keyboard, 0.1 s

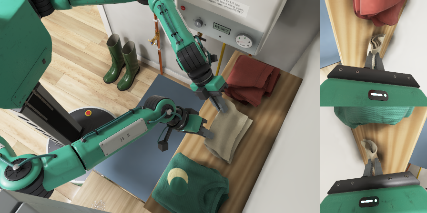R 102 847 271, 70 69 -15, -62 71 34, 8. L 155 848 363, 50 70 -51, 62 -70 -36, 9. Base. Camera 2142, -6 91 40, 100 6 0

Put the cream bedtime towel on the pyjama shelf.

R> a3 f6 w1 j1 x4 L> a3 f5 w2 i1 j1 x4
